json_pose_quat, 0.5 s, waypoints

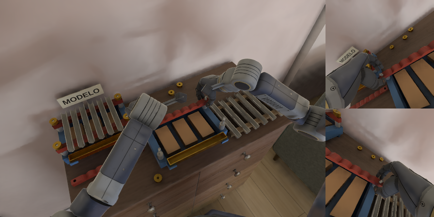R 477 -140 1005, 3 8 -100, 99 -10 2, 27, tips 15 26 124, 24 67 125, 6 68 125, -10 41 62, -21 39 57. L 500 94 1026, 3 -2 -100, -99 10 -3, 28, tips 15 -25 124, 24 -68 125, 6 -68 125, -10 -41 62, -22 -39 57. Base. Camera 115 224 1588, 56 -28 -78, -53 -85 -7
{"right": {"position": [0.477, -0.140, 1.005], "rotation": [0.022, -0.741, -0.670, -0.038], "gripper": 0.027, "thumb": [0.015, 0.026, 0.124], "index": [0.024, 0.067, 0.125], "middle": [0.006, 0.068, 0.125], "ring": [-0.010, 0.041, 0.062], "little": [-0.021, 0.039, 0.057]}, "left": {"position": [0.500, 0.094, 1.026], "rotation": [0.003, -0.669, 0.743, -0.016], "gripper": 0.028, "thumb": [0.015, -0.025, 0.124], "index": [0.024, -0.068, 0.125], "middle": [0.006, -0.068, 0.125], "ring": [-0.010, -0.041, 0.062], "little": [-0.022, -0.039, 0.057]}, "base": [0.000, 0.000, 0.000]}

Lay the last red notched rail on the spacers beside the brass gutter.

{"right": {"position": [0.477, -0.113, 1.036], "rotation": [0.012, -0.741, -0.670, -0.043], "middle": [0.006, 0.067, 0.125], "ring": [-0.010, 0.041, 0.065], "little": [-0.021, 0.040, 0.059]}, "left": {"position": [0.498, 0.204, 1.036], "rotation": [-0.039, -0.673, 0.737, -0.048], "thumb": [0.015, -0.026, 0.124], "index": [0.024, -0.069, 0.125], "ring": [-0.010, -0.041, 0.065], "little": [-0.021, -0.039, 0.059]}}
